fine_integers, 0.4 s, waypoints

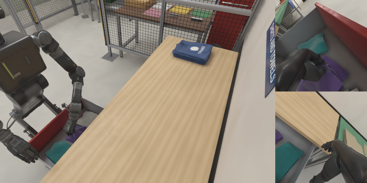R 323 -293 883, 0 0 -100, 100 1 0, 96, tips 15 -12 123, 21 106 124, 4 106 125, -13 107 122, -28 103 103. L 297 -28 683, -7 11 -99, 1 99 11, 0, tips 21 -43 122, 26 -59 126, 6 -56 126, -10 -43 56, -22 -42 51. Base. Camera 1028 -361 1761, -33 61 -72, 88 47 0
32320,-29293,88271,22072,22350,-26,9600,1528,-1220,12277,2077,10646,12386,427,10623,12531,-1254,10720,12180,-2752,10325,10283,29736,-2813,68266,-148,-30674,-1631,0,2093,-4305,12222,2568,-5867,12625,609,-5589,12584,-989,-4258,5635,-2207,-4201,5125,0,0,0

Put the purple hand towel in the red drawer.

32326,-29298,88267,22065,22342,-10,9556,1528,-1232,12273,2103,10679,12413,429,10611,12531,-1252,10715,12184,-2768,10429,10226,29276,-3891,66956,-19,-30877,-1152,0,2196,-7891,10023,1889,-3435,11493,438,-3392,11264,-996,-4274,5612,-2176,-4204,5125,1,20,1
